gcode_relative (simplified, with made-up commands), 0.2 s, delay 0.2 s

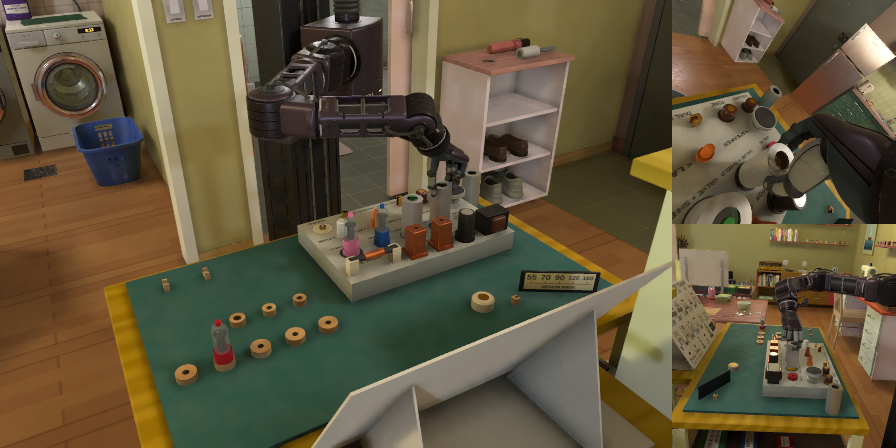R 408 -276 144, 1 -1 -100, 33 94 0, 35, tips 13 13 104, 20 61 105, 5 60 105, -8 36 47, -18 35 43. Base. Camera 733 -1270 640, -44 75 -49, 87 49 -4

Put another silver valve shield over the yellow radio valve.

G91 G1 X-0.8 Y0.3 Z-8.9 A0.0 B0.0 C0.0 S20.3
